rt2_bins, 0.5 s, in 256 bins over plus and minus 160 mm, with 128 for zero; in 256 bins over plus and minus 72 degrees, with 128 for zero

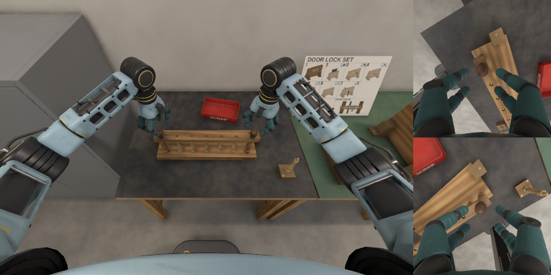R 526 -188 232, 0 0 -100, -59 -81 0, 45, tips 19 -31 131, 19 31 131, -19 31 131, -19 -31 131. L 528 180 231, 1 0 -100, 90 -43 1, 45, tips 19 31 131, 19 -31 131, -19 -31 131, -19 31 131. Base. Head 0 55. Camera 127 0 731, 57 0 -82, 0 -100 0

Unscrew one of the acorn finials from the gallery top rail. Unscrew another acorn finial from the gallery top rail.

0 129 128 118 128 129 127 194 128 137 128 128 118 128 128 118 128 128 138 128 129 128 117 128 128 128 193 128 118 128 128 138 128 128 138 127 128 118 128 128 128 128 128 128
